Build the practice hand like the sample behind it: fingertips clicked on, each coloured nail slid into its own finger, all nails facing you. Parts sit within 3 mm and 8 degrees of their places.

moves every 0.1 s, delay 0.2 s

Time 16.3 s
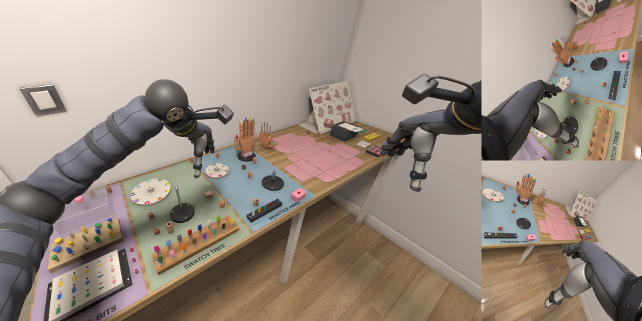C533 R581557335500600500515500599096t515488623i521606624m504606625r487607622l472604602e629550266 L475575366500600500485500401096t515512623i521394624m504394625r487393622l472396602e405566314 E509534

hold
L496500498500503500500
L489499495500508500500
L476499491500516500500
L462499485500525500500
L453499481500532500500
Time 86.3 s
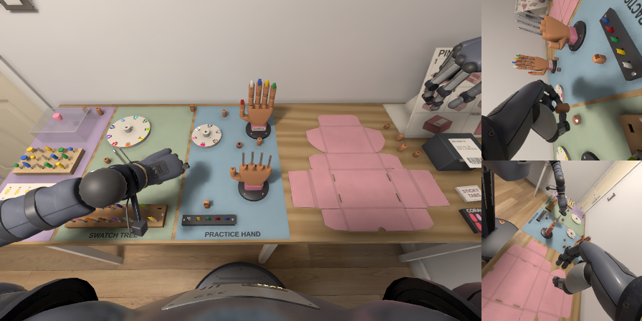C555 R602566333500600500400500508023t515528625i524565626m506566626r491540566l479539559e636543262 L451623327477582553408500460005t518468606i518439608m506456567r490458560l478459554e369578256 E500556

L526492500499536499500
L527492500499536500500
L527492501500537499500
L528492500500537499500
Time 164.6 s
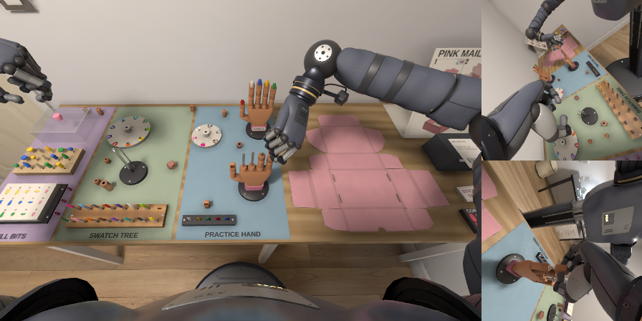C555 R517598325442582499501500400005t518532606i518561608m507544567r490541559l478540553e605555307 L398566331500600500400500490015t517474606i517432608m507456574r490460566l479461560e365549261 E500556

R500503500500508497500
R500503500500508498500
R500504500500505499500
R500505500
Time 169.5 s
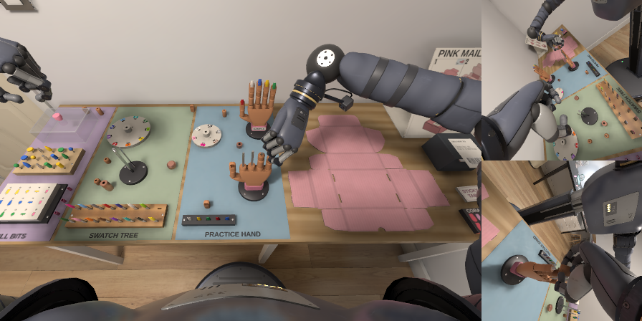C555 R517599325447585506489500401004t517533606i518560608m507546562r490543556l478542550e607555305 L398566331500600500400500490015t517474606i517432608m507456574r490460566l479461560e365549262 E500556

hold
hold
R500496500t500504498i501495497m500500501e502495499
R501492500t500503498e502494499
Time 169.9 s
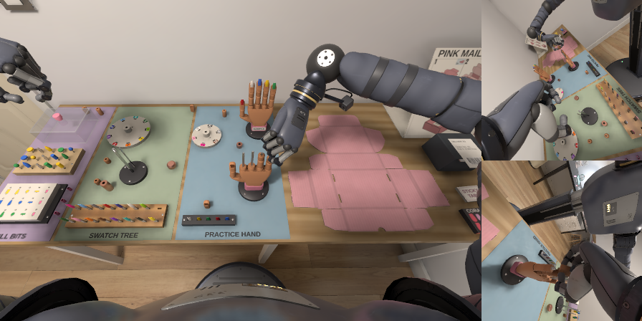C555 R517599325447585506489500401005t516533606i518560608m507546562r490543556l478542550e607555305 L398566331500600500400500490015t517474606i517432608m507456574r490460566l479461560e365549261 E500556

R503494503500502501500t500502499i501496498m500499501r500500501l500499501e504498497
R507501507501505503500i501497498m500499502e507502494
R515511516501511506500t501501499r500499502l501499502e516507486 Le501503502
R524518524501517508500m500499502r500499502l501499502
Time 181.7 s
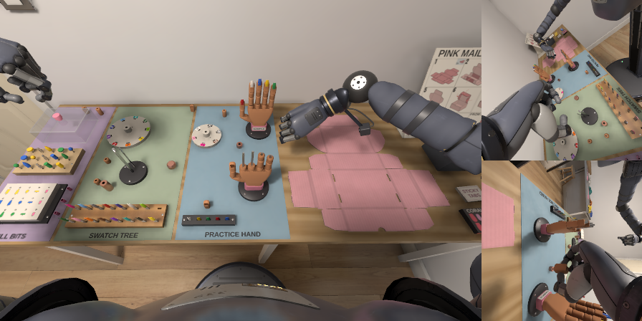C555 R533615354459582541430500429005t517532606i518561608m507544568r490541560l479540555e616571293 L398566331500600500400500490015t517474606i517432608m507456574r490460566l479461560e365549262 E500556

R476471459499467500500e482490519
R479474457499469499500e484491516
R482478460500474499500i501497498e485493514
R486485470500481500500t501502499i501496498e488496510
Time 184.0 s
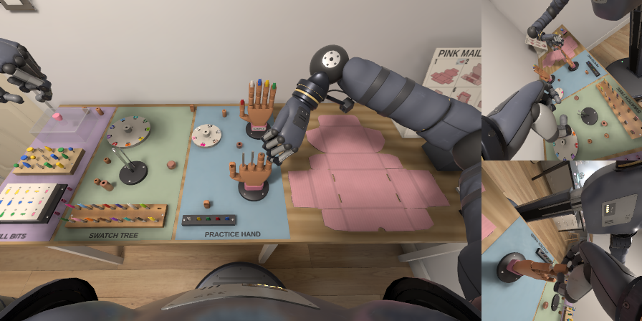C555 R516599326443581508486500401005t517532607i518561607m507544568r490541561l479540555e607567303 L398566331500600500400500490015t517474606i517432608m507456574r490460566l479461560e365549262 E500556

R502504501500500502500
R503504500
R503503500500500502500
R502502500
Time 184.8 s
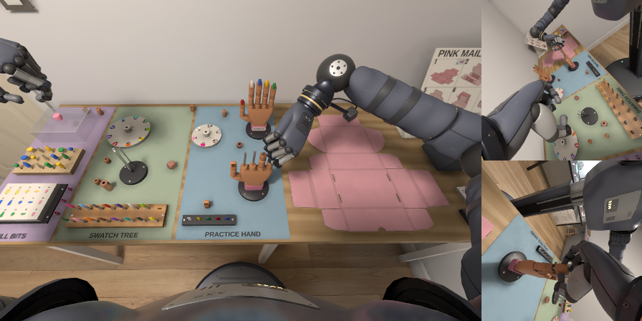C555 R517600326440579511481499402005t516532607i518561607m507544568r490541561l479540555e610569300 L398566331500600500400500490015t517474606i517432608m507456574r490460566l479461560e365549262 E500556

Rl500500499
Rt502504499i501495498
R501502500t502510496i502489495
R502502500500500501500t503517491i503484490m500500499r500500499
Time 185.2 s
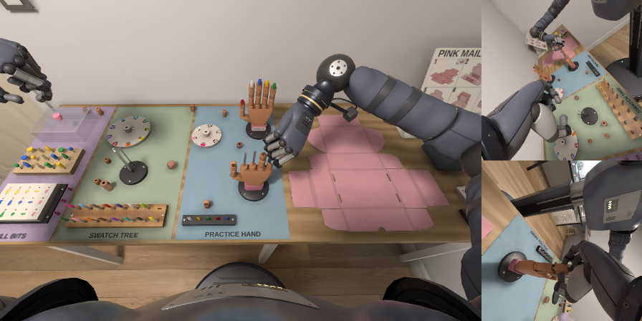C555 R517601326440579511481499402005t516532606i518561607m507544567r490542560l479540554e610569300 L398566331500600500400500490015t517474606i517432608m507456574r490460566l479461560e365549262 E500556

R502503500t503519490i504483490m500501498r500501498l500501499
R502503500i503483490m500500497r500501497l500501498
R502505500m500501497
R501507500e500500500
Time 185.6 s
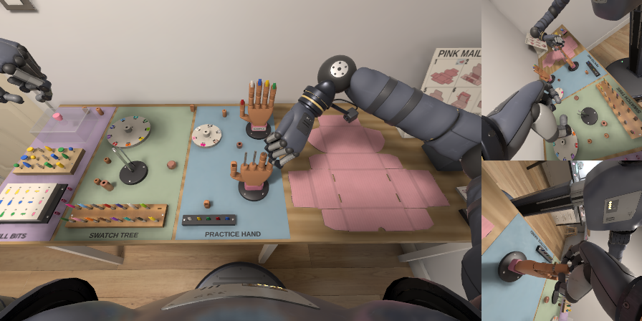C555 R518601326439579511481499402003t516533606i519559606m507544566r490542558l478541553e610569300 L398566331500600500400500490015t517474606i517432608m507456574r490460566l479461560e365549262 E500556

R501508500t505518491r500500499l500501499
R501508500
R501508500
hold
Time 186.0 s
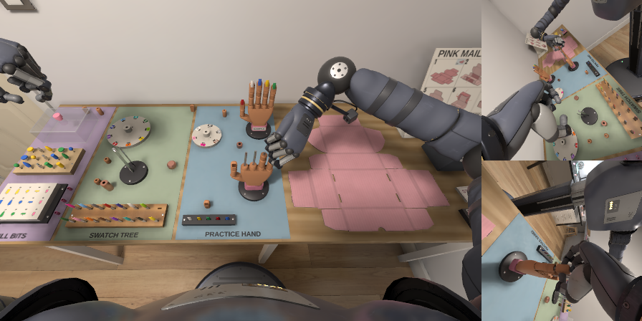C555 R518602326439579511481499402003t515534605i518559606m507545563r490543557l478542551e611569300 L398566331500600501400500490015t517474606i517432608m507456574r490460566l479461560e365549262 E500556

hold
R501509501
R501510501
R501511500
R501512500
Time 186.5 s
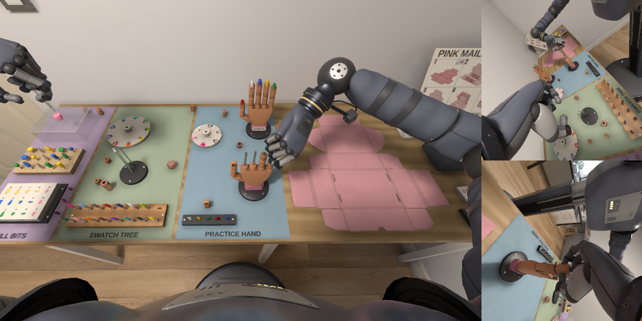C555 R518602326439579511481500402004t515534605i518559606m507545563r490543556l478542551e611569300 L398566331500600501400500490015t517474606i517432608m507456574r490460566l479461560e365549262 E500556

R501513501
R501514501
hold
hold
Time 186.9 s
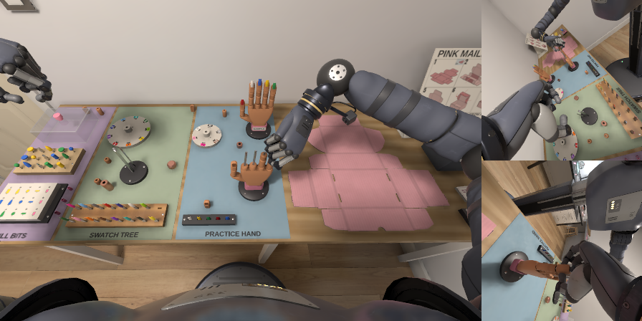C555 R518603326440579511481500402004t515533606i519559606m506545562r490543556l478542551e611570300 L398566331500600501400500490015t517474606i517432608m507456574r490460566l479461560e365549262 E500556

R501508500t504514493i502487494m500500501
R501507500t503509496i502491497
R501505500t501503499i501497499
R501504500t500499500i500499500m500500501
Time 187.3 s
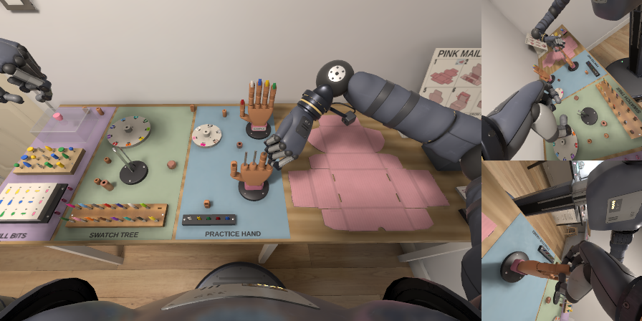C555 R518603326440579511481499402004t515533606i518559606m506545562r490543556l478542551e611570300 L398566331500600501400500490015t517474606i517432608m507456574r490460566l479461560e365549262 E500556

R501503500t500498500i499501499m500500501
R500502500t500496501i499502499m500499500
R500498500t500495501i500503499m500499500
R499492500500500499500t501494500i499505501m500501504r500499502l501498502
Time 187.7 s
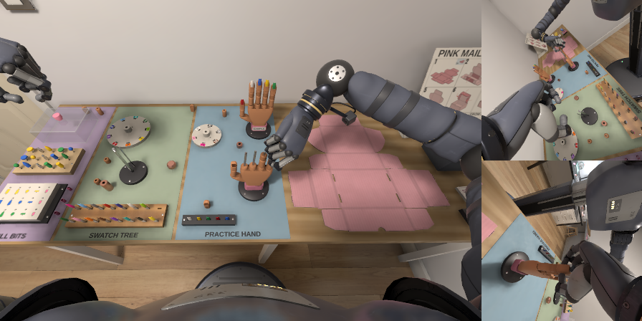C555 R518603326440579511481499402007t514532606i518562607m506546562r490543556l478542551e610570299 L398566331500600500400500490015t517474606i517432608m507456574r490460566l479461560e365549262 E500556

R497484500t502497499m500500508r500498506l500499503
R496478500r500499505l501498506e497488506
R497481499t502500500m500500506l500499503
R498487500i500501500m500499505r500500502l501498503
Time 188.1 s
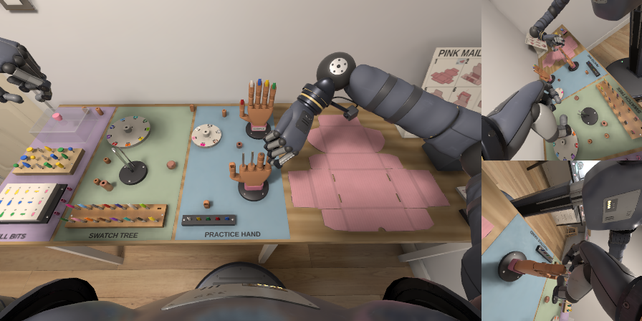C555 R517599326440580511481499402015t516526606i517566607m506545568r490541560l478541553e610568300 L398566331500600500400500490015t517474606i517432608m507456574r490460566l479461560e365549262 E500556

R499494500r500500502l501499503
hold
R500500500r500500502
Rm500500501
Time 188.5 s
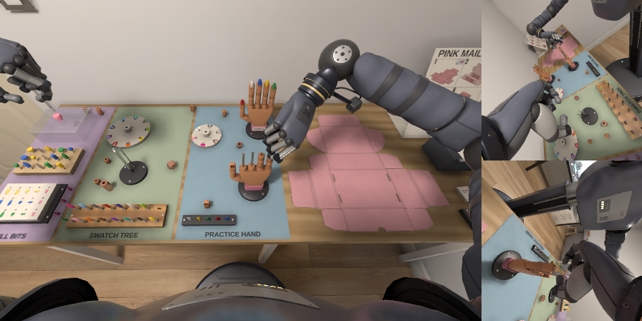C555 R516594326440580511481499402015t517526606i517568607m506544574r490541563l479539558e609565301 L398566331500600500400500490015t517474606i517432608m507456574r490460566l479461560e365549262 E500556

Rr500500502l500500501
Rr500499501
Rr500499501
R499499499499501499500
R495497498499504499500
R485497494498513497500
R475499490497522494500
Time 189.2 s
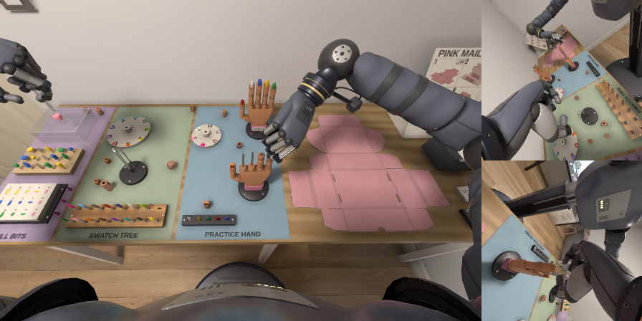C555 R516593326441580511480499402015t517526606i517568607m506544574r490540566l479539560e609565302 L398566331500600500400500490015t517474606i517432608m507456574r490460566l479461560e365549262 E500556

R467501487496529492500e497490505
R462502486495533492500i500501500e494484509
R462505486495534493500e487482513
R463509486494533494500e480477517
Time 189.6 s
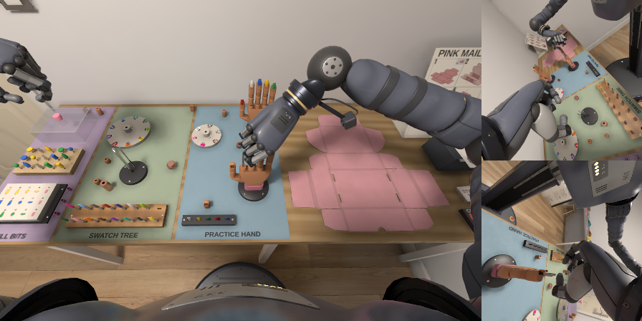C555 R505594322456586525447498415015t517526606i517568607m506544574r490540566l479539560e608563303 L398566331500600500400500490015t517474606i517432608m507456574r490460566l479461560e365549262 E500556

R464514487493532495500e476482519
R466518488493530496500e468490520
R474516491495523498500
R483512495497516499500
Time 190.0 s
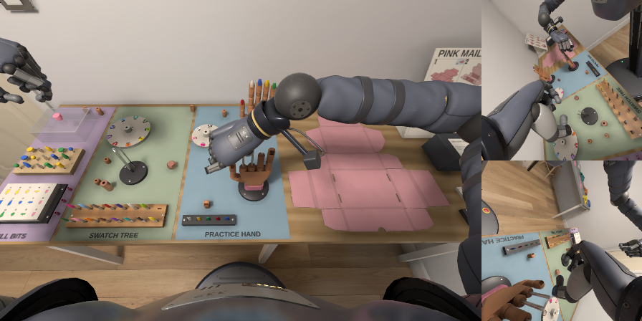C555 R490599317479592533413498450015t517526606i517569607m506544574r490540566l479539560e600555310 L398566331500600500400500490015t517474606i517432608m507456574r490460566l479461560e365549262 E500556

R484516495496515499500
R480525493495519498500
R477538493495521498500
R477550494496519498500
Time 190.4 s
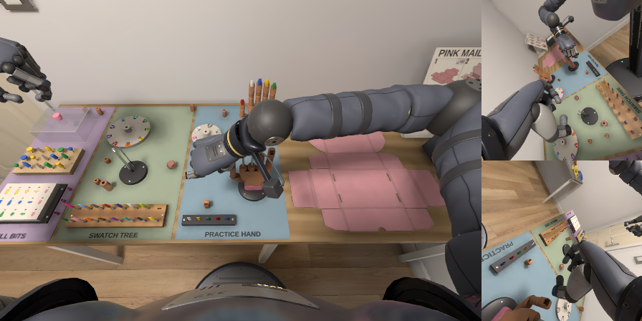C555 R481606314491595530403498475015t517526606i517569607m506544574r490540566l479539560e589556316 L398565331500600500400500490015t517474606i517432608m507456574r490460566l479461560e365549262 E500556

R485555496497513499500
R495554498
R501541499
R502524499
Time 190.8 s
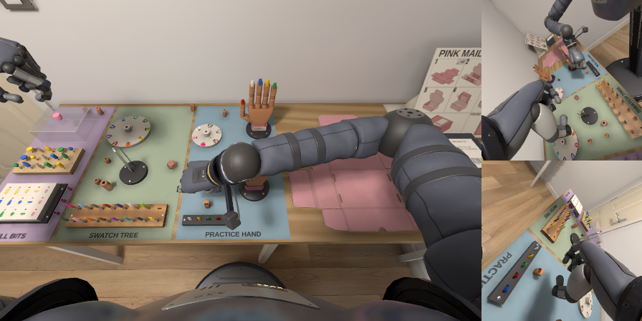C555 R474627311500597526400500499015t517526606i517569607m506544574r490540566l479539560e577572317 L398566331500600500400500491015t517474606i517432608m507456574r490460566l479461560e365549262 E500556

R501512500
R500507500
hold
hold
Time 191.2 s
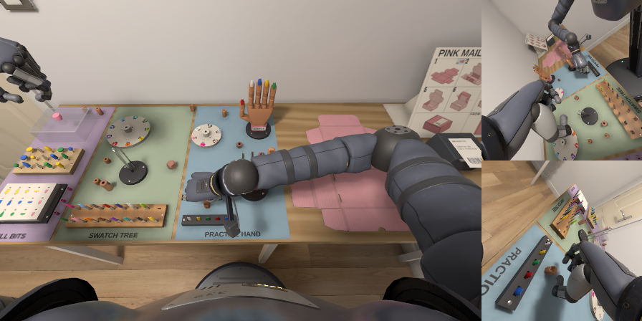C555 R474637311500597526400500499015t517526606i517569607m506544574r490540566l479539560e577580314 L398566331500600500400500490015t517474606i517432608m507456574r490460566l479461560e365549262 E500556

hold
R500500500
hold
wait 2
R500507500
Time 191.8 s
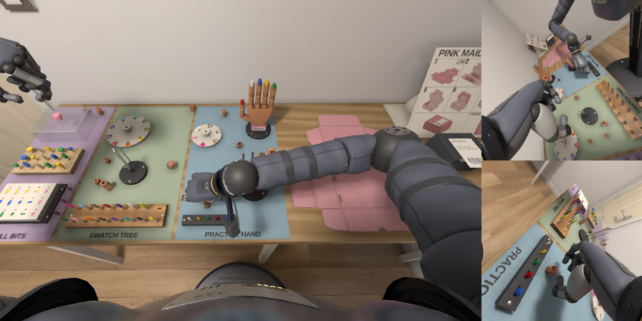C555 R474637311500597526400500499015t517526606i517569607m506544574r490540566l479539560e577580314 L398566331500600500400500490015t517474606i517432608m507456574r490460566l479461560e365549262 E500556

R500514499
R500516499t500503499i500498499m500500499r500500499l500501499
R500515500t500501500i500498500m500499500r499500500l500501500e499505498
R500509500t500502500i500498500m500500499l500500499
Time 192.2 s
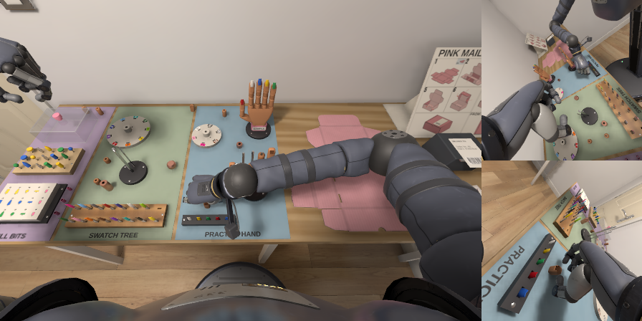C555 R474641311500597526400500498015t517526606i517569607m506544574r490540566l479539560e577582313 L398566331500600500400500490015t517474606i517432608m507456574r490460566l479461560e365549262 E500556

Rt500502500i500498500m500500497r500500497l500500498
Rt500500501i500500501m499500500r500500501l500500501
Rt500503500i500496500m500500501r500500501l500500501
R501500500t500503500i500496500m500500502
Rt501504500i501495500
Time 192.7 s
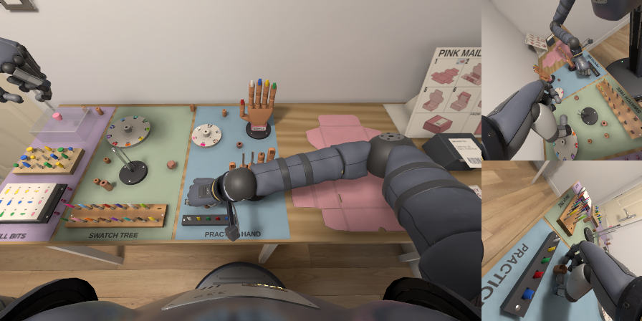C555 R474644311500597526400500498011t517529606i517566607m506544572r490540564l479539558e576584312 L398566331500600500400500490015t517474606i517432608m507456574r490460566l479461560e365549262 E500556

Rt500503500i500496500
Rt500501500i500499500
Rt500499499i500498499m500500499r500500499l501500499
Rt500500498m500500497r500500497l501500497
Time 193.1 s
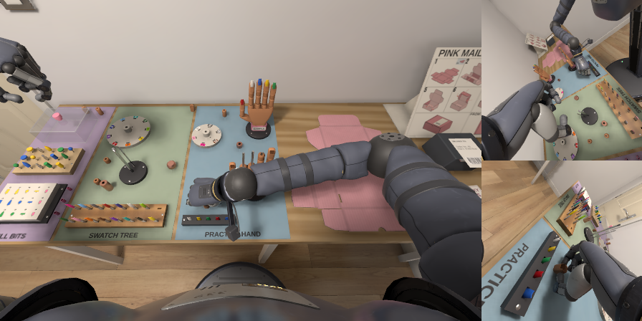C555 R474644311500597526400500498006t518531607i518562608m506543574r490540566l478539560e577584312 L398566331500600500400500490015t517474606i517432608m507456574r490460566l479461560e365549262 E500556

Rt501502499i501496499
Rm500500497r500500497
Rt500503500m500500497r500500497l500500498
Rt500503499i500497499m500500497l500500498
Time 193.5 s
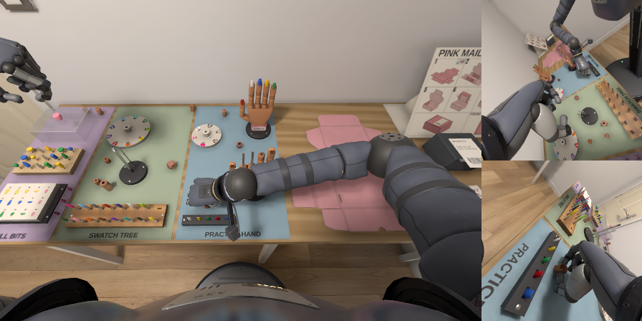C555 R474644311500597526400500498006t517531606i518561608m506544572r490540564l479539557e577584312 L398566331500600500400500490015t517474606i517432608m507456574r490460566l479461560e365549262 E500556

Rm500500497r500501498l500501498
hold
R500496500
R500489500r500501499l500501499
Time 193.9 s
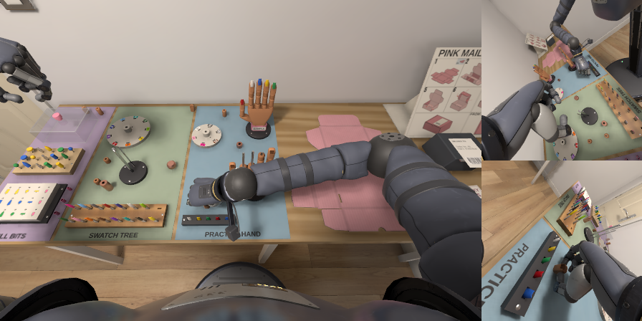C555 R474644311500597526400500498005t518532606i518561608m506544567r490540560l479540555e577584312 L398566331500600500400500490015t517474606i517432608m507456574r490460566l479461560e365549262 E500556

R500478500
R501467500
R506466499500499500500
R516471498500497500500
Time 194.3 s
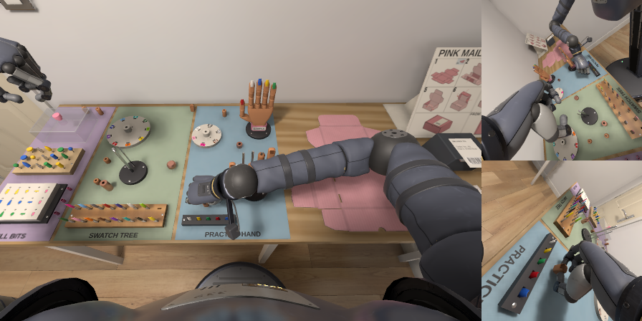C555 R474639311499597526400500498005t518532606i518561608m506544567r490541560l478541554e577581313 L398566331500600500400500490015t517474606i517432608m507456574r490460566l479461560e365549262 E500556

R525481497500495500500
R531490496500494500500
R529496496500494500500
R521498498500495499500
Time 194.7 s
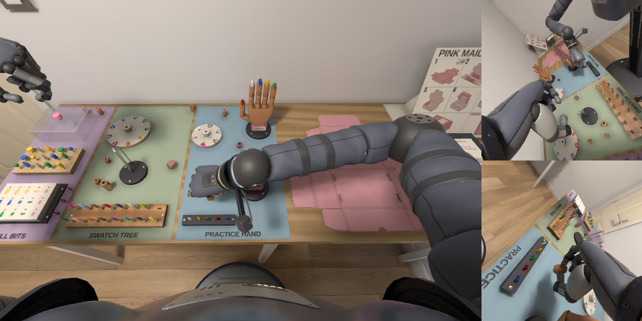C555 R481627310498596526400500494005t518532606i518561608m506544567r490541559l478541554e584572314 L398566331500600500400500490015t517474606i517432608m507456574r490460566l479461560e365549262 E500556

R523500497499495499500
R535501496499493500500e534482484
R546500495500491500500
R550500494500490500500
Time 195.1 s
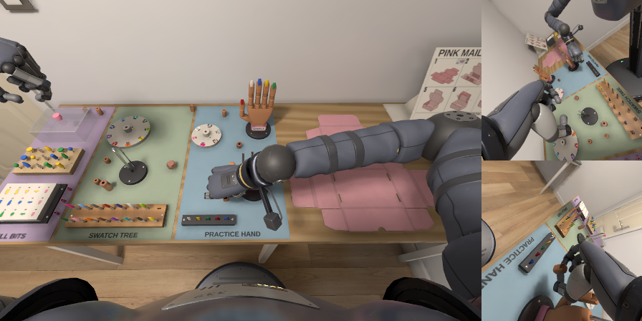C555 R492626309497597526401500486005t518532606i518561608m506544567r490541559l478541554e595568311 L398566331500600500400500490015t517474606i517432608m507456574r490460566l479461560e365549262 E500556

R542500494500491500500
R526500497499494500500
R518501499499496499500
R519501499500496499500
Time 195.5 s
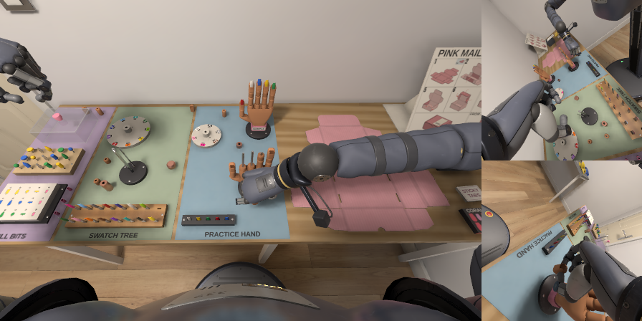C555 R511626307492596526404500473005t518532606i518561608m506544567r490541559l478541554e613559299 L398566331500600500400500490015t517474606i517432608m507456574r490460566l479461560e364549262 E500556

R525505497500495500500
R530512496500494500500
R526521497500495500500e511501484
R515531498500497499500
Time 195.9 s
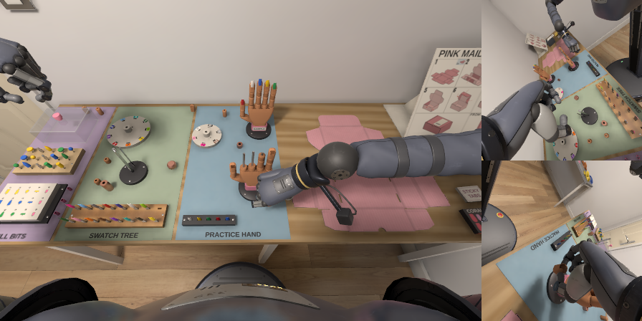C555 R520627305491597525406500466005t518532606i518561608m506544567r490541559l478541554e621556292 L398566331500600500400500490015t517474606i517432608m507456574r490460566l479461560e365549261 E500556

R505532500i501496498m500501499
R500525500
R500516500
R500509499
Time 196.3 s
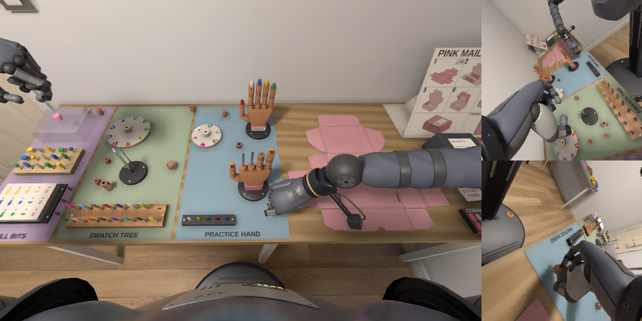C555 R527639305490597524408500462005t518532606i518561608m506544567r490541559l478541554e623559288 L398566331500600500400500490015t517474606i517432608m507456574r490460566l479461560e365549262 E500556

R500505499
R500504500
R500503500
R500502500
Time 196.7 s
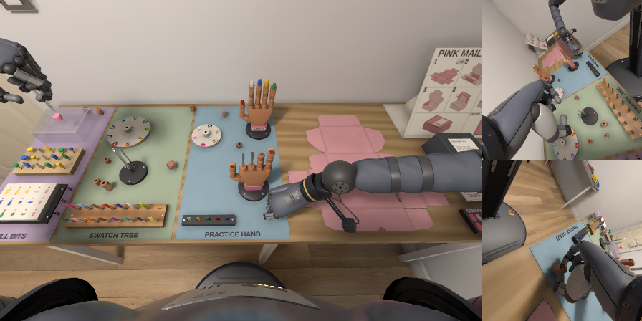C555 R527644305490597524408500462005t518532606i518561608m506545566r490541559l478541554e622561289 L398566331500600500400500490015t517474606i517432608m507456574r490460566l479461560e365549262 E500556

hold
hold
Rt499501500i500497499
Rt500501500i500499500
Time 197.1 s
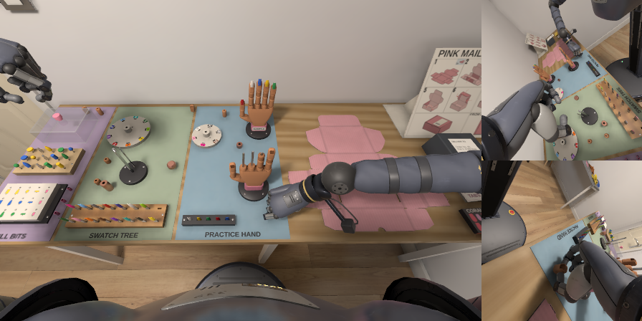C555 R527645305490597524408500462005t518532606i518561608m506545566r490541559l478541554e622562289 L398566331500600500400500490015t517474606i517432608m507456574r490460566l479461560e365549262 E500556

Rt500499500i500501500
Rt500498500i500502500
Rt500496500i500503500
R500500500t500495500i500504500
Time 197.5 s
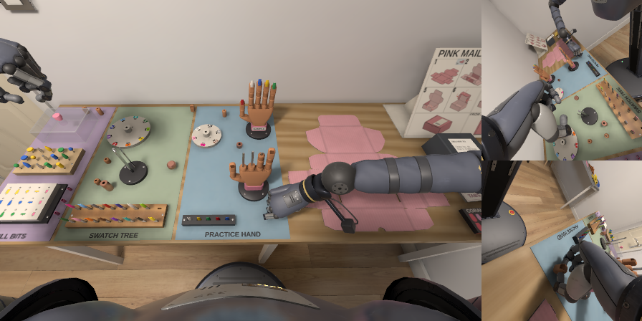C555 R527645305490597524408500462006t518532606i518562608m506545566r490541559l478541554e622562289 L398566331500600500400500490015t517474606i517432608m507456574r490460566l479461560e365549262 E500556

Rt499495500i499506500m500499504r500500502l500500502
Rm500499505r500498503
Rt500499500m500500506r500498503l501498503
Rm500500504r500499503l501498503
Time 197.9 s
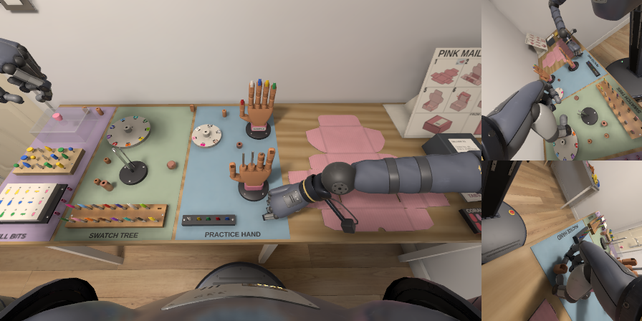C555 R527645305490597524408500462014t517526606i518566608m506544567r490541560l478541554e622562289 L398566331500600500400500490015t517474606i517432608m507456574r490460566l479461560e365549262 E500556

R500499500m500500503l501499503
R500493500r500500502l500500502
R500487500r500500502l500500502
R500484500500498501500
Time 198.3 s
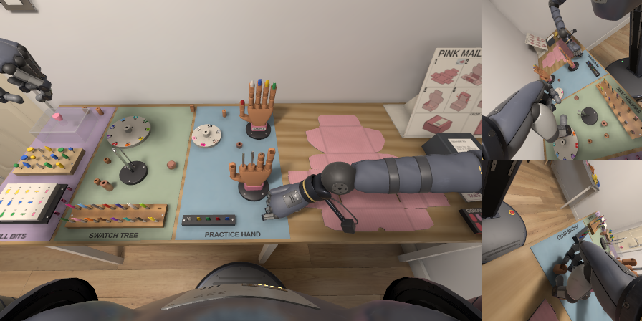C555 R527645305490597524408500462016t517525606i517569608m506544573r490539564l479539558e622562289 L398566331500600500400500490015t517474606i517432608m507456574r490460566l479461560e365549262 E500556

R500484500500496501500r500501501
R501489499502488502500
R501494499503480503500
R501497499504473504500
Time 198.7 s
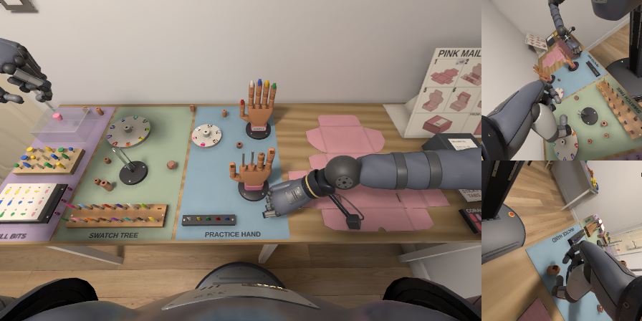C555 R527639305489596524409500459016t517525606i517569608m506544574r490540566l479539560e623559288 L398566331500600500400500490015t517474606i517432608m507456574r490460566l479461560e365549262 E500556

R501497499505468505500
R501497499505466506500e493504509
R500497499504466507500
R500497500504466507500
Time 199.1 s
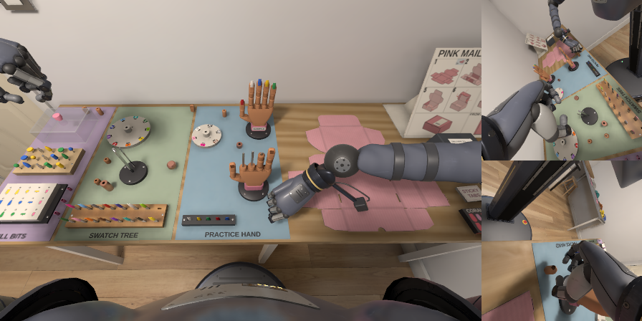C555 R527636304474594523431498428016t517525606i517569608m506544574r490540566l479539560e622560289 L398566331500600500400500490015t517474606i517432608m507456574r490460566l479461560e365549262 E500556

R500498500503467507500
R501498501502467507500e483503518
R500497501501466507500
R499497501501467507500
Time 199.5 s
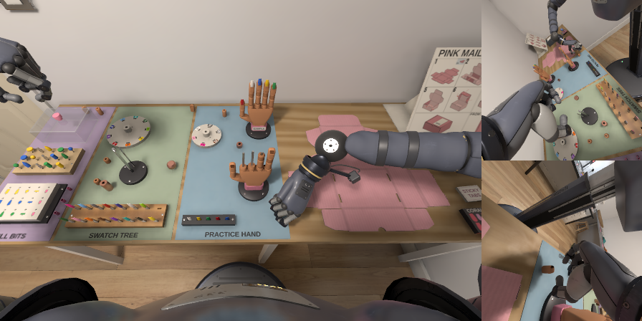C555 R527635303456589510475498403016t517525606i517569608m506544574r490540566l479539560e617562294 L398566331500600500400500490015t517474606i517432608m507456574r490460566l479461560e365549262 E500556

R499498501500469507500
R500500500500475505500e481503515
R500503500500483503500
R500506500500492502500
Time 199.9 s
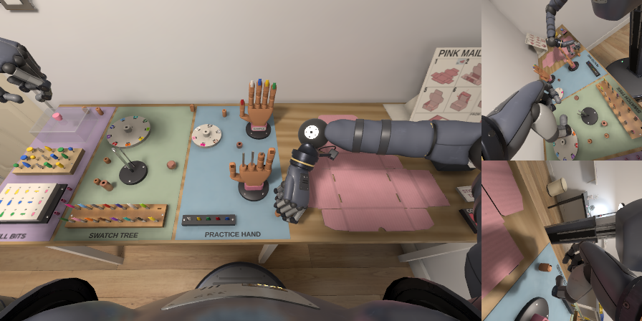C555 R526633303447584486524499403016t517525606i517569608m506544574r490540566l479539560e609564302 L398566331500600500400500490015t517474606i517432608m507456574r490460566l479461560e365549262 E500556

R500508500
R500507500
R500504500501500499500
R500502500
